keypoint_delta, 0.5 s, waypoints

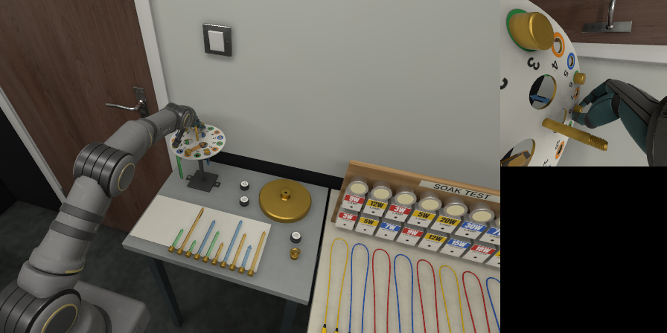R -160 637 871, 57 71 40, -57 0 82, 3, tips 13 29 104, 13 55 105, 5 34 54. Base. Camera 847, 1 69 72, 100 -1 0

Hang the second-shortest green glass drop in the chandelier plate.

R500500500504500494496500506t500494500i500501500m500502506 B500500500
